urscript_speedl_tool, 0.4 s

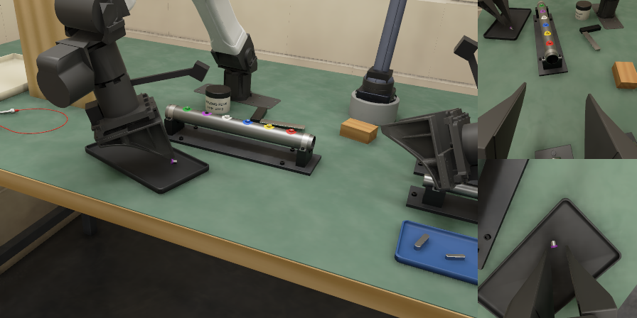R -99 354 683, 29 96 5, 26 -3 -97, 22. L 253 280 649, -75 45 49, 62 19 76, 75. Camera 1189, 2 47 88, 100 -4 0

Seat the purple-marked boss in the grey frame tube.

speedl(in_tool([-0.007, -0.001, 0.017, 0.02, 0.05, 0.01]), a=5) # right
rq_move(181) # right
speedl(in_tool([0.000, 0.000, 0.000, 0.00, 0.00, 0.00]), a=5) # left
rq_move(0) # left
